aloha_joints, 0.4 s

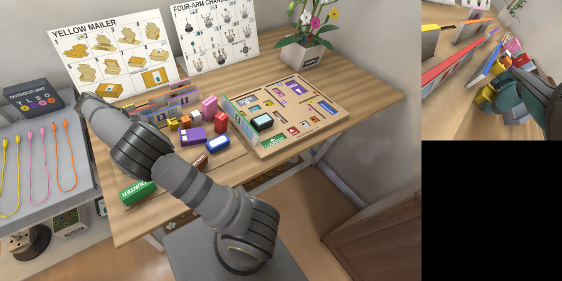R joints -41 51 -26 66 -12 84 120, 524 113 33, -1 0 -100, -12 -99 0, 34, tips 13 17 105, 18 63 106, 3 62 106. Torso joints 449. Base. Camera 5 124 612, 53 -29 -80, -48 -88 0
[-0.707, 0.889, -0.461, 1.157, -0.215, 1.471, 2.094, 0.42, 0.013, 0.017, 0.105, 0.018, 0.063, 0.106, 0.003, 0.062, 0.106, 0.449, 0.000, 0.000, 0.000]

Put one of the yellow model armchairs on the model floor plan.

[-0.708, 0.896, -0.459, 1.159, -0.213, 1.464, 2.099, 0.18, 0.013, 0.026, 0.103, 0.017, 0.056, 0.104, 0.003, 0.058, 0.104, 0.449, 0.000, 0.000, 0.000]
